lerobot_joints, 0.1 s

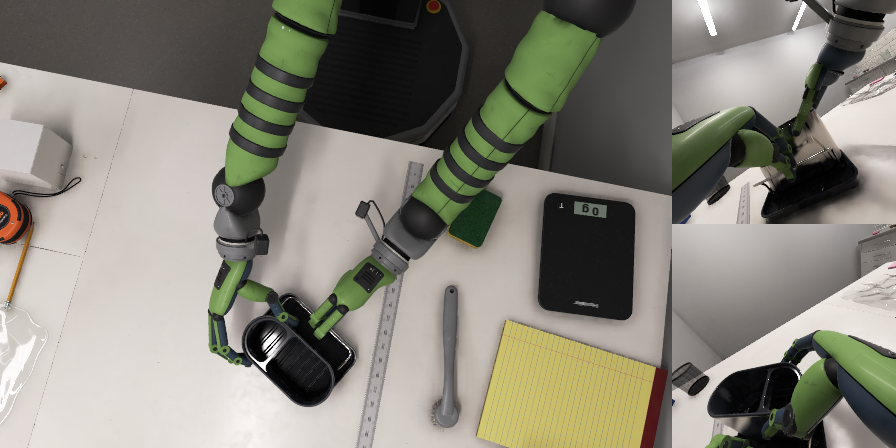R joints -38 79 -57 75 -35 -21 136, 908 -38 105, 50 62 -60, 77 -64 -3, 80, tips 15 -4 144, 24 91 144, 7 92 144. L joints -1 64 1 83 -33 -39 0, 867 42 68, 57 -33 -75, -67 34 -66, 0, tips 15 -33 146, 23 -48 144, 7 -49 143. Torso joints 525. Camera 883 56 1029, -19 -3 -98, -20 98 1
{"right_j1.pos": -38.0, "right_j2.pos": 78.6, "right_j3.pos": -57.4, "right_j4.pos": 75.0, "right_j5.pos": -35.3, "right_j6.pos": -21.4, "right_j7.pos": 135.6, "right_grip.pos": 68, "right_thumb_x.pos": 15.2, "right_thumb_y.pos": -3.7, "right_thumb_z.pos": 144.1, "right_index_x.pos": 23.9, "right_index_y.pos": 90.9, "right_index_z.pos": 144.2, "right_middle_x.pos": 6.7, "right_middle_y.pos": 92.2, "right_middle_z.pos": 144.1, "left_j1.pos": -1.3, "left_j2.pos": 63.5, "left_j3.pos": 1.1, "left_j4.pos": 83.1, "left_j5.pos": -32.8, "left_j6.pos": -39.3, "left_j7.pos": 0.2, "left_grip.pos": 0, "left_thumb_x.pos": 15.1, "left_thumb_y.pos": -33.3, "left_thumb_z.pos": 145.9, "left_index_x.pos": 23.2, "left_index_y.pos": -47.9, "left_index_z.pos": 143.9, "left_middle_x.pos": 6.7, "left_middle_y.pos": -48.9, "left_middle_z.pos": 143.5, "t1.pos": 524.9}

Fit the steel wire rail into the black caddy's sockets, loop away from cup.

{"right_j1.pos": -37.8, "right_j2.pos": 78.5, "right_j3.pos": -57.1, "right_j4.pos": 74.9, "right_j5.pos": -35.7, "right_j6.pos": -21.4, "right_j7.pos": 135.8, "right_grip.pos": 55, "right_thumb_x.pos": 16.4, "right_thumb_y.pos": 17.9, "right_thumb_z.pos": 145.1, "right_index_x.pos": 21.3, "right_index_y.pos": 63.7, "right_index_z.pos": 139.9, "right_middle_x.pos": 6.2, "right_middle_y.pos": 79.2, "right_middle_z.pos": 142.0, "left_j1.pos": -2.0, "left_j2.pos": 62.9, "left_j3.pos": 0.8, "left_j4.pos": 82.7, "left_j5.pos": -32.5, "left_j6.pos": -36.2, "left_j7.pos": 0.6, "left_grip.pos": 0, "left_thumb_x.pos": 17.4, "left_thumb_y.pos": -49.5, "left_thumb_z.pos": 144.3, "left_index_x.pos": 20.8, "left_index_y.pos": -38.2, "left_index_z.pos": 139.5, "left_middle_x.pos": 5.9, "left_middle_y.pos": -42.7, "left_middle_z.pos": 140.5, "t1.pos": 524.7}
